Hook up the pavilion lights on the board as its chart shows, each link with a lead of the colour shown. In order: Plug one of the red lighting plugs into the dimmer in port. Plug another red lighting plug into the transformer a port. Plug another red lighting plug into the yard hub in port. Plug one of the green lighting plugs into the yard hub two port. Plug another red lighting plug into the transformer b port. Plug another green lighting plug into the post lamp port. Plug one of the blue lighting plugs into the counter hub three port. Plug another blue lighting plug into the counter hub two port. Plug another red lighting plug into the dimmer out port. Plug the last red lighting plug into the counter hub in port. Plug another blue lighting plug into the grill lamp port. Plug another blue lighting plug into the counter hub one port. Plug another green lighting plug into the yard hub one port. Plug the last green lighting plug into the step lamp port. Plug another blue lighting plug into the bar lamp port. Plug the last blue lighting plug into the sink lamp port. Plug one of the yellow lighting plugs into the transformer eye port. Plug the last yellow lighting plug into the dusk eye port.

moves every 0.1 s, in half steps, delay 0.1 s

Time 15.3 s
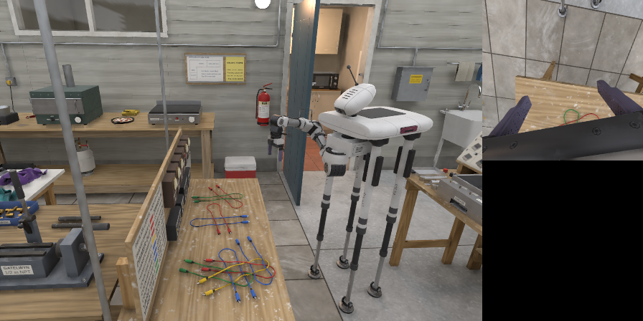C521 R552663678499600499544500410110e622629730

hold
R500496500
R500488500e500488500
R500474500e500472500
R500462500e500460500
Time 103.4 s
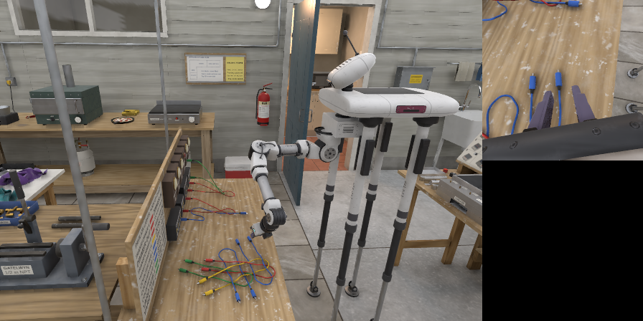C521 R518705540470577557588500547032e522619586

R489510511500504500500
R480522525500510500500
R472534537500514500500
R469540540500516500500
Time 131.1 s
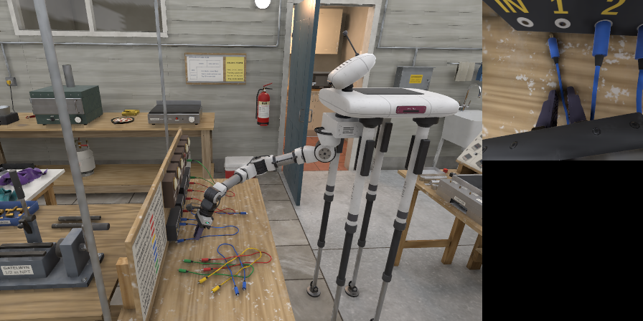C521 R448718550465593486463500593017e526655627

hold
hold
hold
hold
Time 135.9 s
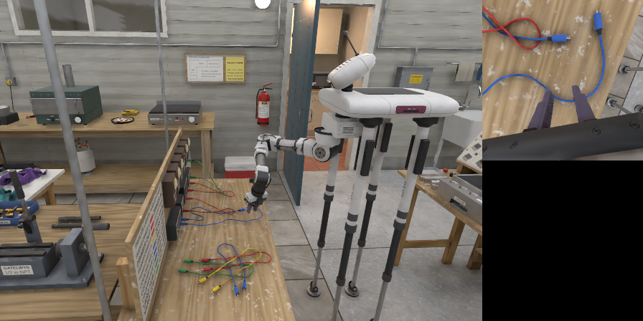C521 R513705586479594527578499562032e531633656

R446498401509466511500
R445500400509466511500
R446500398507466513500
R447498400507466513500
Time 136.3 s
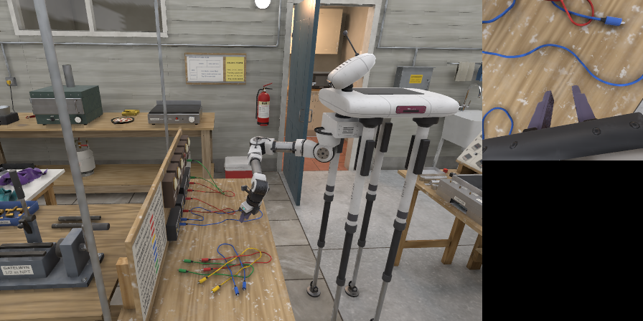C521 R502704566466590527561500579032e522631635

R445498400507464513500
R445498400506464514500
R446498398504466516500
R446498398503466514500
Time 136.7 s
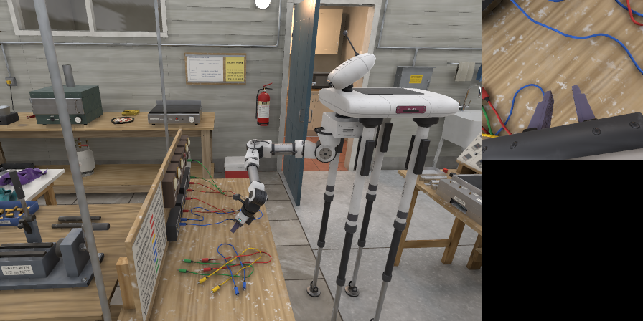C521 R490704545452585521540500592032e519629616

R446498398503466514500
R445500400501466516500
R449502404501468516500
R457504421500472511500
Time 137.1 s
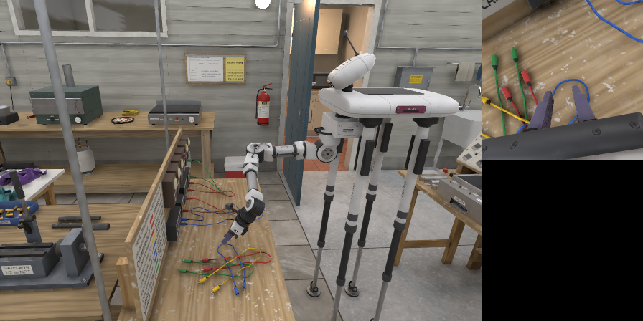C521 R479704524441580511517500598032e519629601

R470506442500480508500
R482504470500488506500
R493502490
hold
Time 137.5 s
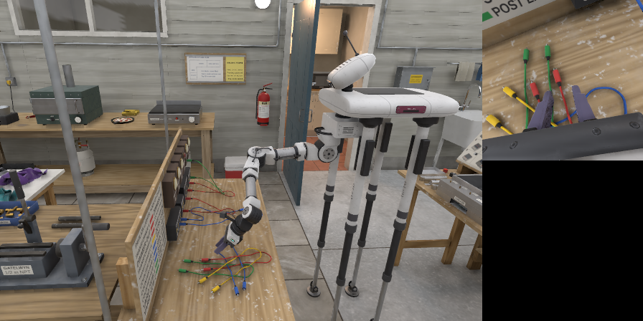C521 R474705513436577504505499600032e520630595

hold
hold
hold
R501502501
hold
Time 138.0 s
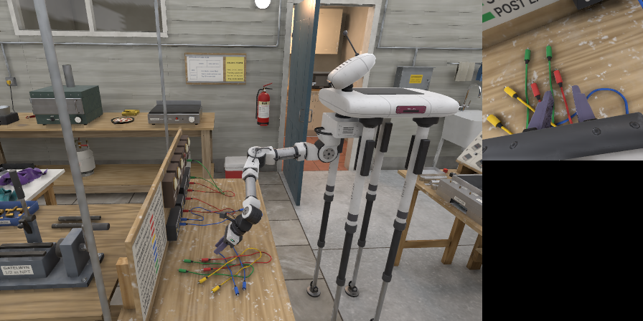C521 R474705513436577503505500600032e520630596

hold
hold
R482512499500494500489
R463524497500488500500
R448536499499484501500
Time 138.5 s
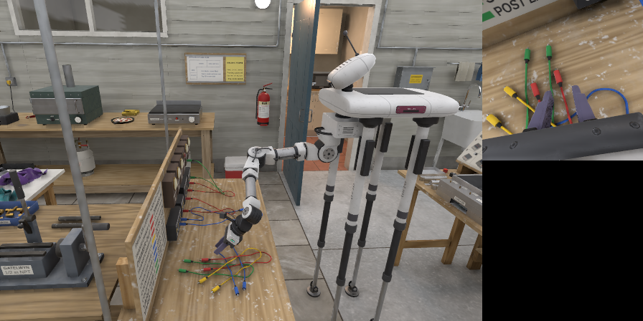C521 R472707513436577502502500600032e520632596

R445538496499484501500
R458540497500488500500
R477538497
R490528499
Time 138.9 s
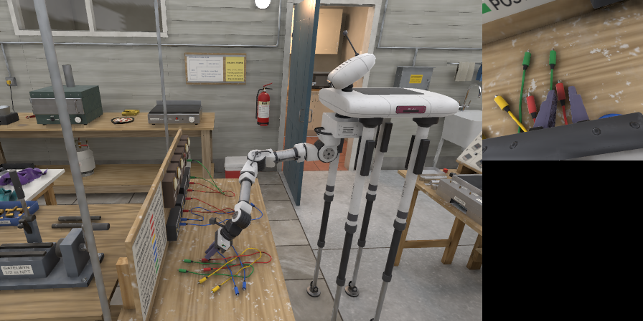C521 R463715513436577496493499600021e521636596

R497518500
hold
hold
hold
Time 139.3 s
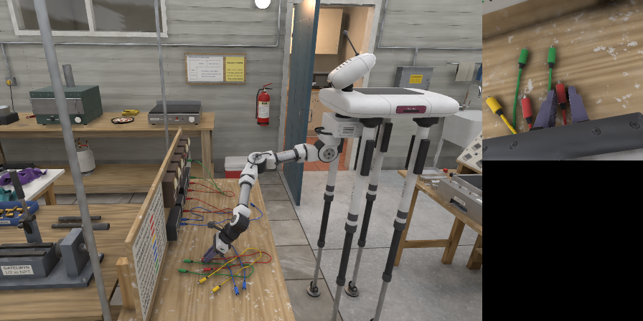C521 R462717512436576496493500600021e521638595

R500506500499500499479
hold
hold
hold
hold
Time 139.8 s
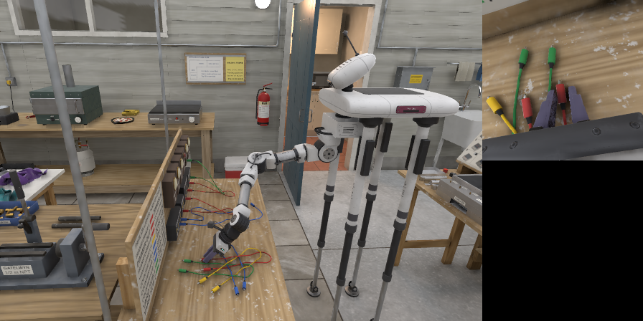C521 R462717512436577495492500600021e521638595

hold
R500506500
hold
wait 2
R501476499
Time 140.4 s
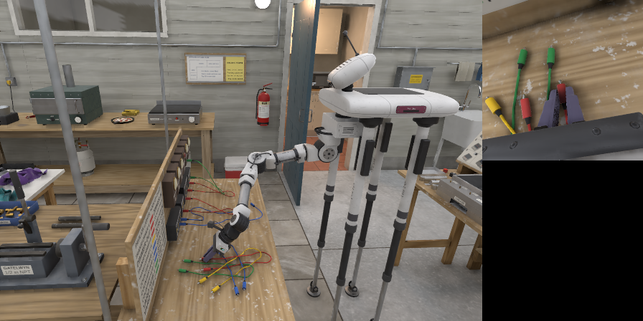C521 R462717513436577496493500600013e521638595

R507444499499498501500e493460513
R520412503499496507500
R537400503500494511500
R544394504499494513500
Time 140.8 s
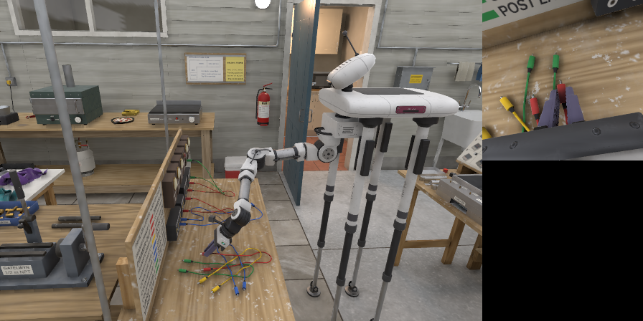C521 R465705513434575493490501600013e519628600

R547394504500494514500
R545392506499494516500e501432524
R542390503499494516500
R540388500497494517500
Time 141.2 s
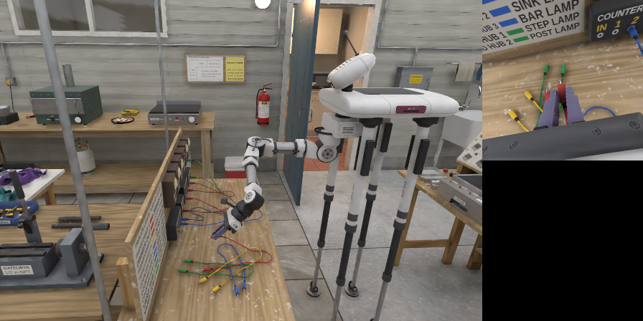C521 R474682514427567489486501599013e519614606

R537388500497494517500
R534388500499494518500
R531386500497494520500e516434513
R530386499497494520500e518430516
